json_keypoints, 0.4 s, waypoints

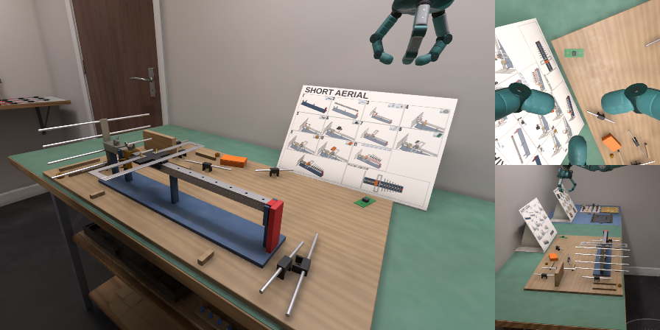R 649 -327 333, 0 0 -100, -64 76 0, 48, tips 0 -32 136, 28 16 136, -28 16 137. Base. Camera 46 -362 315, 78 50 -38, 56 -83 5
{"arm": {"points": [649.1, -326.7, 453.1, 671.3, -352.8, 333.2, 627.3, -300.7, 333.0], "thumb": [0.0, -32.1, 136.2], "index": [28.4, 16.4, 136.4], "middle": [-28.0, 16.2, 136.6]}, "base": [0.0, 0.0, 0.000]}

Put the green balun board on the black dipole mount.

{"arm": {"points": [650.8, -326.5, 350.1, 672.9, -352.9, 230.2, 628.6, -300.3, 230.1], "thumb": [0.0, -31.7, 136.2], "index": [28.3, 16.8, 136.7], "middle": [-27.4, 15.9, 136.5]}, "base": [0.1, 0.0, 0.000]}
